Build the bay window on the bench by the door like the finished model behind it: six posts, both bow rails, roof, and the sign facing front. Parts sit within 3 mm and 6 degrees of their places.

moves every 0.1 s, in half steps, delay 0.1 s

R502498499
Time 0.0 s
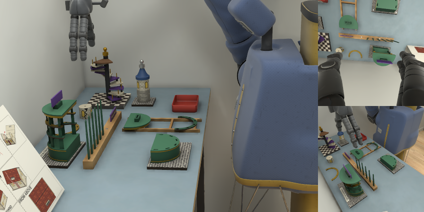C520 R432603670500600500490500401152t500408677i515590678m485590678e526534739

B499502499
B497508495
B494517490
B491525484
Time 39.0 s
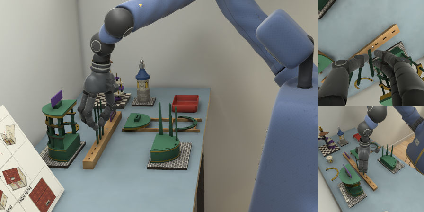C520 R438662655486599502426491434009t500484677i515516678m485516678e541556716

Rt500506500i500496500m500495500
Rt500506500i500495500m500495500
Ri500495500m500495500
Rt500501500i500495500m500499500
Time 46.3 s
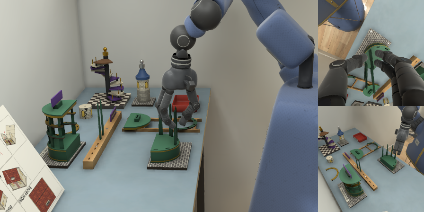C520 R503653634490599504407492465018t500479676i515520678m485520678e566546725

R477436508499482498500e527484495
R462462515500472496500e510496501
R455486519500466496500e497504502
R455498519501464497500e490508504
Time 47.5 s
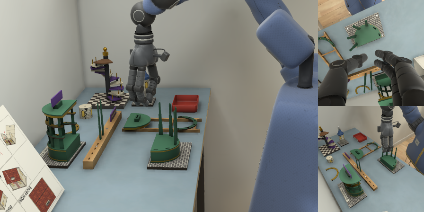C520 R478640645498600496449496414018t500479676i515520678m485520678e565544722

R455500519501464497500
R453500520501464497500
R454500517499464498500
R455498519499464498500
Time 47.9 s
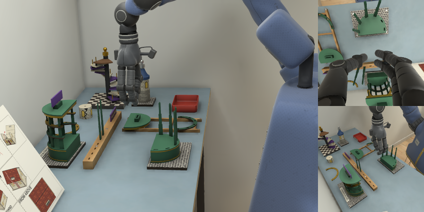C520 R467640650502600495474496404018t500479676i515520678m485520678e562543716

R455500519499466498500
R454500517501466497500e475492457
R453500520501464497500e474492448
R453498520499464498500e474494448
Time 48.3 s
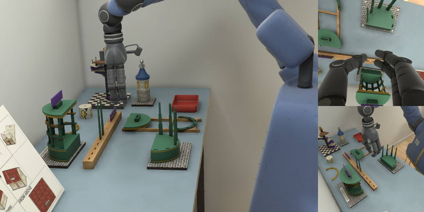C520 R457641655506600495501495400018t500479676i515520678m485520678e556542708

R455500519498464497500e470496448
R455500519501464497500
R454500517501464497500
R454502517499466498500
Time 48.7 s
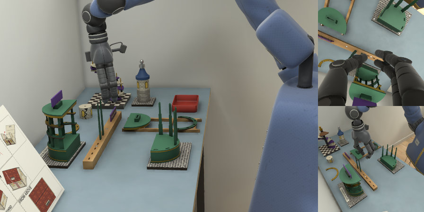C520 R447641660510599495528493404018t500479676i515520678m485520678e550540696

R455506519499466498500
R461524517501470497500
R475548509502480499500
R489566502500490500500
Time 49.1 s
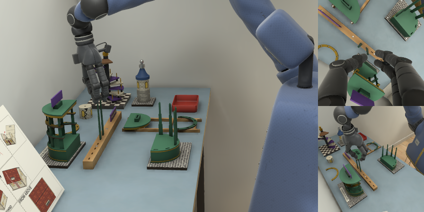C520 R437644664514599497551490414018t500479676i515520678m485520678e543542684

R498570501
R502562499
R502546496
R502526496
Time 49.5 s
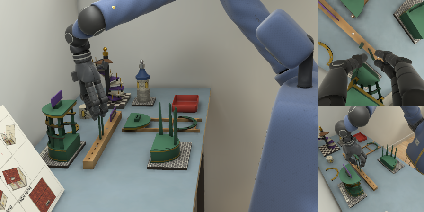C520 R436659665515599498555490417018t500479676i515520678m485520678e537548690

hold
R501498497
hold
hold
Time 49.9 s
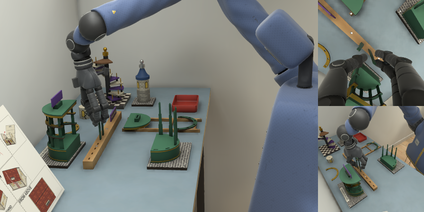C520 R436662665514599498555490417018t500479676i515520678m485520678e536549693

hold
R501498497t500505500i500496500m500495500
hold
Rm500495500
Rt500505500i500496500m500495500
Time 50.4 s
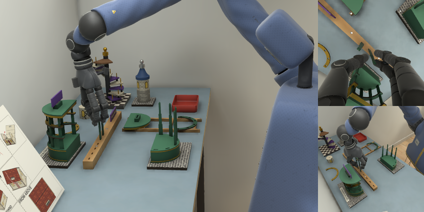C520 R436662665514599498555490417011t500483676i515517678m485516678e536549693

Ri500496500m500495500
Rt500505500m500495500
Rt500505500i500496500m500495500
Rt500505500i500496500m500496500
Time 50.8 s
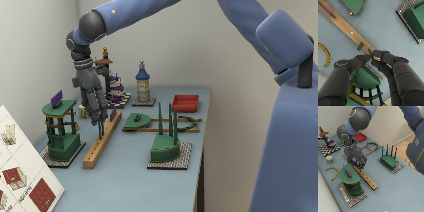C520 R436662665514599498555490417001t500488676i515513678m485510678e536549693

Rt500503500i500496500m500497500
Rt500500501i500499500
R501486497t500506497i500496498m500495498
R502466496t500513493i500491496m500490495
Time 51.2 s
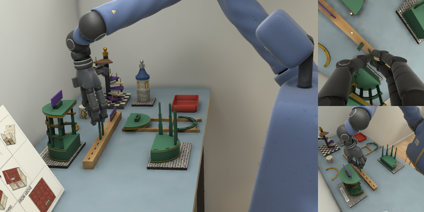C520 R436662665514599498555490417000t500491677i515511678m485507678e536549693

R502440496t500518490i500487494m500487493e516478466
R502418496i500487494e523470450
R518418487500508500500i500487494
R544438472500520500500t500514493m500489495
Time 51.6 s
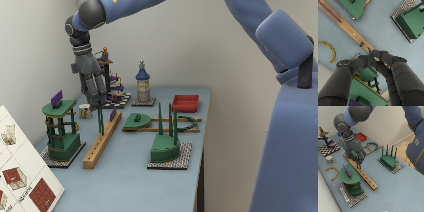C520 R436648664514599498554491416000t500494675i515509677m485504676e540544686

R564464462502530499500
R572486457502536499500
R574498453500536500500
R577500454499538498500
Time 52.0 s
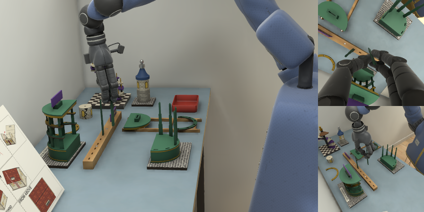C520 R450642656512599495533492406000t500494675i515509677m485504676e550540693

R577498454499536498500e528512570
R576500452499536498500e526514567
R576500452499536498500e522518564
R576500452499538498500e521522563
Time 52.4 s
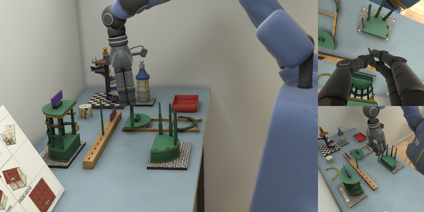C520 R467642647510599492507492401000t500494675i515509677m485504676e557542709

R576500452499538498500e519522559
R574500453499536498500e515522554
R573502454498534497500e510524550
R564510459499530498500e504526544
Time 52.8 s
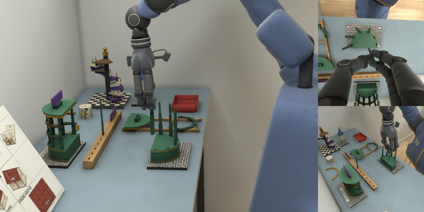C520 R484642637507599490479492403000t500494675i515509677m485504676e562546721

R546522471499522498500e496526535
R523530483499512498500e489522524
R507524493
hold
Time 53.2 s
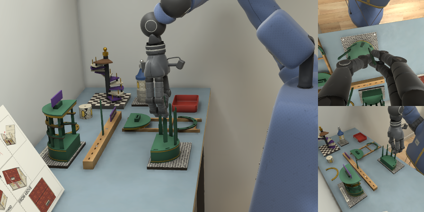C520 R492647632506599489465491407000t500494675i515509677m485504676e562550727

R501500497
hold
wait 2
R504502491500498500500
R508506486500496500500i500486494
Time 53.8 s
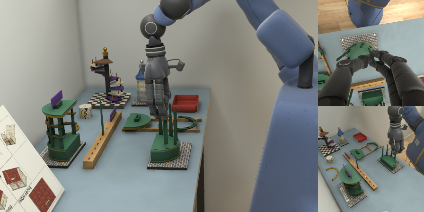C520 R492648632506599488465491407000t500494675i515509677m485504676e561551728

R506512487500496500500
R503514493
R502516496
R501514497
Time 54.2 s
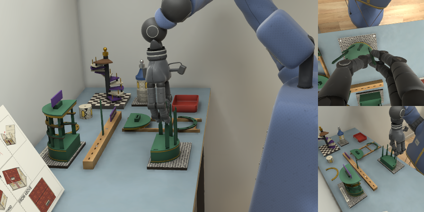C520 R493650630507599488467491406000t500494675i515509677m485504676e559552728

R501508497
hold
hold
hold
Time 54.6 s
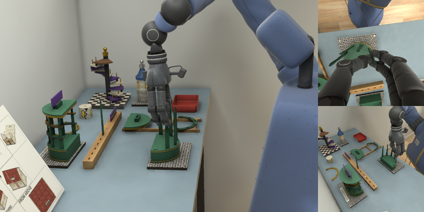C520 R493652630507599488467491406000t500494675i515509677m485504676e558553729

hold
R501516497
R501532497
R501536497e485514507
R500528496
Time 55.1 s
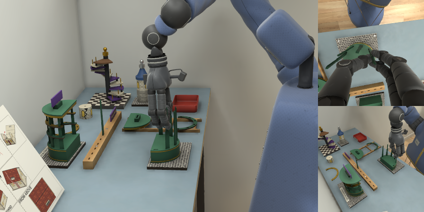C520 R493656630507599488467491406000t500494675i515509677m485504676e556555730

R501516497
hold
hold
hold
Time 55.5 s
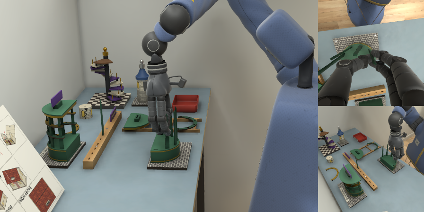C520 R493660630507599488467491406000t500494675i515509677m485504676e554556730

hold
Rt500507497i500493497m500494498
Rt500501500i500499500m500499500
Rt500499500i500501500m500501500
Rt500497500i500503500m500503500
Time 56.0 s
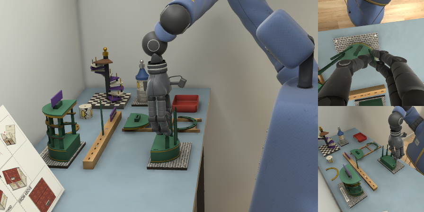C520 R493660630507599488467491406000t500493675i515510678m485505677e554556730

Rt500496499i500504499m500504499
Rt500491500i500508500m500510500
Rt500487501i500510501m500511501
Rt500491501i500506501m500510501
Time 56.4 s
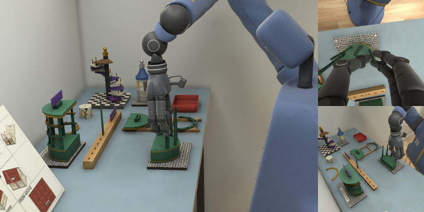C520 R493660630507599488467491406005t500486675i515516677m485511676e554556730

Rt500495501m500506501
hold
R501488497
R501468497
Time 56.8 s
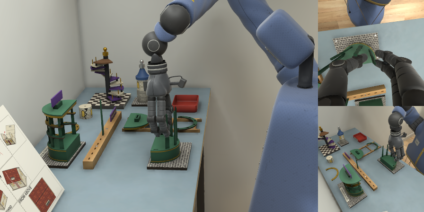C520 R493660630507599488467491406018t500479676i515520678m485519678e554556730

R501442497
R501420497e537466484
R488420507500494500500e537462476
R466436524500484500500e527466471
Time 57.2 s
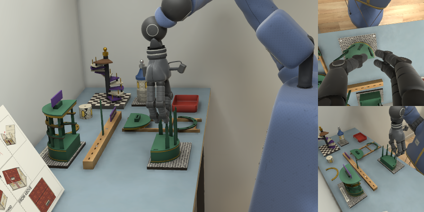C520 R493647631507599488468491406018t500479676i515520678m485519678e560551728

R445462540502474499500
R431486551502468499500
R426500556500466500500
R426502556501464502500e487482456
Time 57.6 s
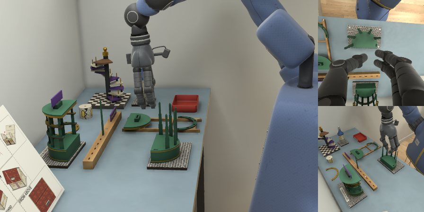C520 R480640640510599489488490401018t500479676i515520678m485519678e562545721

R426502556503464501500e484478444
R427500553503464501500e477484441
R426502556501464502500e473488442
R426502559502464503500
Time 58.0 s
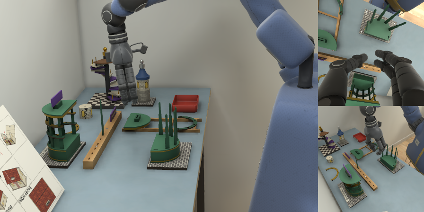C520 R463640653513599491515490402018t500479676i515520678m485519678e558542711

R425502557504464502500
R425504554503464501500
R427506553501466502500
R430510554502466503500
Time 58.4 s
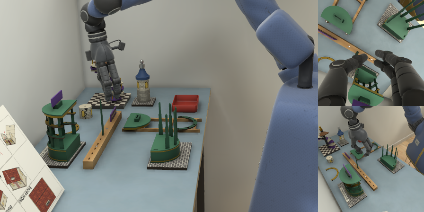C520 R447641666514599495541489409018t500479676i515520678m485519678e551540696

R447526540502474503500
R472550520503486501500e467522500
R490568506e474526523
R497572499
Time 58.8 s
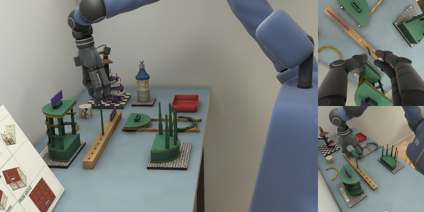C520 R437649674515599497555490417018t500479676i515520678m485519678e542543689

R501562497
R501544497
R502526496
R502510496
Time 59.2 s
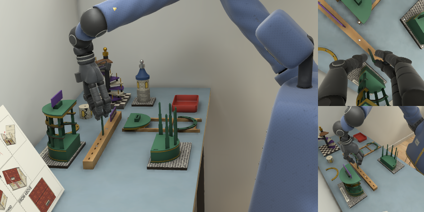C520 R437662674515599498555490417018t500479676i515520678m485519678e538549696

hold
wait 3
Rt500504500i500495500m500496500
hold
Rt500505500i500495500m500496500
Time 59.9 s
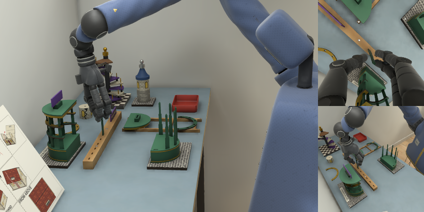C520 R437662674514599498555490417017t500480676i515519678m485518678e538549697

Rt500504500i500495500m500496500
Rt500504500i500495500m500496500
Rt500504500i500495500m500496500
Rt500504500i500495500m500496500
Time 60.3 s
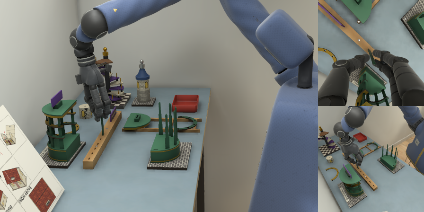C520 R437662674514599498555490417005t500486676i515513678m485513678e538549697

Rt500504500i500495500m500496500
Rt500504500m500496500
Rt500503498i500497498m500498499
R501486497t500509495i500492496m500494497
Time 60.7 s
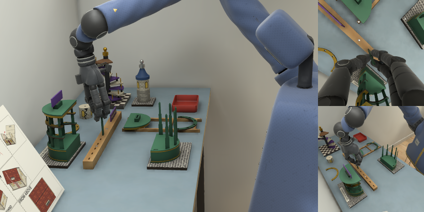C520 R437662674514599498555490417000t500490677i515509679m485509678e538549697

R501464497t500515491i500487493m500490494
R501438497t500515492i500486493m500490495
R502416496i500486493m500491496
R511416488500508500500t500513494
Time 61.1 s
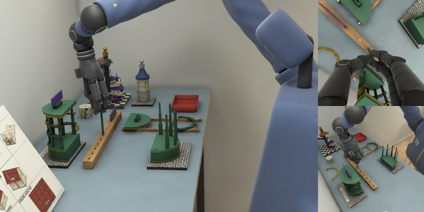C520 R437655674514599498555490417000t500493674i515507677m485504675e540546694

R526438477500522500500
R536464470500532500500
R539486464500536500500e520498535
R539496464501536497500e515506543
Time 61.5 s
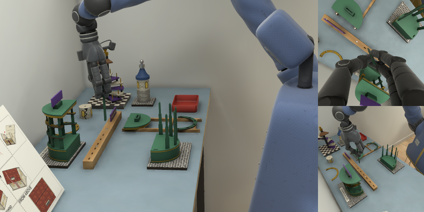C520 R442642670513599496542491410000t500493674i515507677m485504675e547542693

R539498461499538498500e511512552
R539500461499538498500
R542500462500538500500
R540498463500538500500
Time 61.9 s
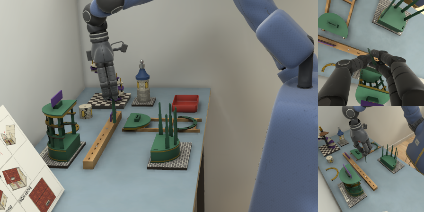C520 R450642662512599493515491402000t500493674i515507677m485504675e551543704

R540498463499536498500
R539498461499536498500
R540498463499538498500
R540498463499538498500e509520544
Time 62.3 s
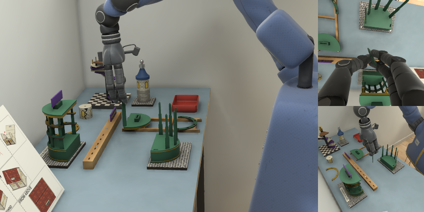C520 R459641655509599490487491401000t500493674i515507677m485504675e554547715

R540498463499536498500e510518539
R539498461500536500500e506518536
R539498461500538500500e506520536
R539498461499538498500e504520533
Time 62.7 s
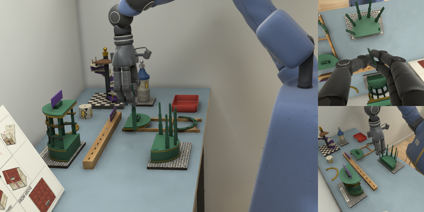C520 R468642647505599488459491409000t500493674i515507677m485504675e556550723

R542498462497538499500t500512494i500485493e505520530
R540498463499538498500
R542498462499536498500
R539502461500536500500
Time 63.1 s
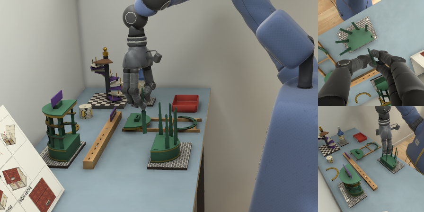C520 R477641639502599486435491425000t500493674i515507677m485504675e557553729

R537510465500534500500
R530520472499528498500
R517528482499516498500e489518516
R506524491e493512511
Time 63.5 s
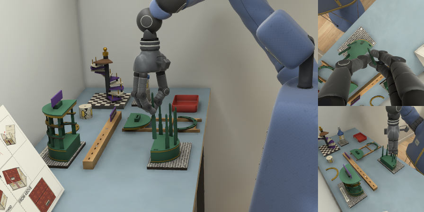C520 R484644632498599487418491443000t500493674i515507677m485504675e556557732

hold
hold
R501498497
R501500497500500500500
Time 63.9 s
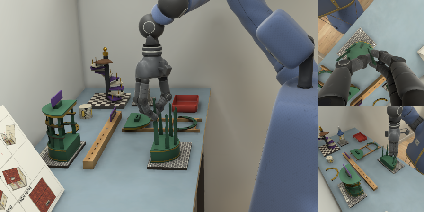C520 R485647631498599486417491445000t500493674i515507677m485504675e555558733

hold
hold
hold
R498502494498500501500
R498506489
